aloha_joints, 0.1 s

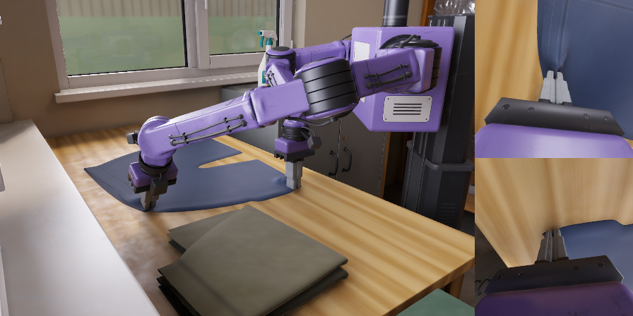R joints 86 -13 78 88 58 93 -55, 307 176 800, 0 1 -100, 78 63 1, 4. L joints 89 51 71 69 104 55 -60, 652 309 801, 32 -38 -87, -77 -63 0, 5. Torso joints 687. Base. Camera 354 1099 1188, 10 -94 -33, -99 -10 -2
[1.548, 0.886, 1.235, 1.201, 1.814, 0.965, -1.046, 0.05, 1.497, -0.221, 1.361, 1.540, 1.015, 1.629, -0.962, 0.04, 0.687, 0.000, 0.000, 0.000]

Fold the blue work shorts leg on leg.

[1.577, 0.852, 1.224, 1.187, 1.790, 0.992, -1.015, 0.05, 1.525, -0.113, 1.411, 1.627, 1.038, 1.619, -0.985, 0.06, 0.687, 0.000, 0.000, 0.000]
